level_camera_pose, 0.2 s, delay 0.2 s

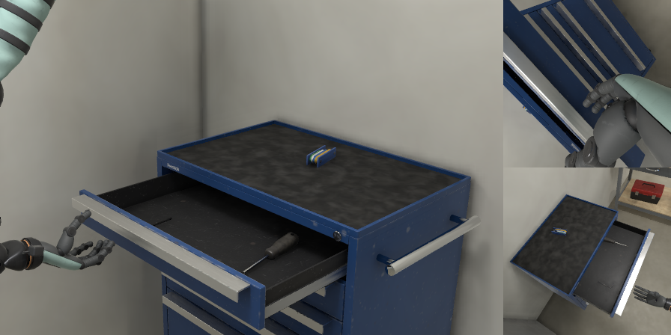R -328 622 1279, 56 -41 72, 42 89 17, 73, tips 15 3 124, 24 91 126, 5 91 125, -15 91 121, -36 87 110. Base. Camera 691, 0 35 94, 100 -1 0
R418656570556459572542589517073t500500500i500500500m500500500r500500500l500500500 B500500500

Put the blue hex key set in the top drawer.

R412635569531454583578562505074l499504499
